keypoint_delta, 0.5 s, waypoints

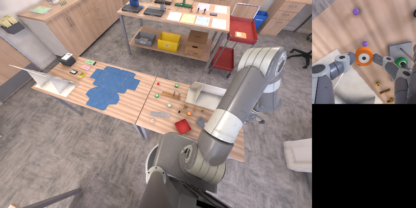R 631 793 294, 0 100 1, -81 1 -59, 34, tips 0 -30 175, 30 106 171, 0 27 177, -30 104 172. Base. Camera 1723, 0 88 48, 100 0 0

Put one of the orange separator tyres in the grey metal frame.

R374447499482500492514498499t500506498i500494503m500490497r500493504 B500500500
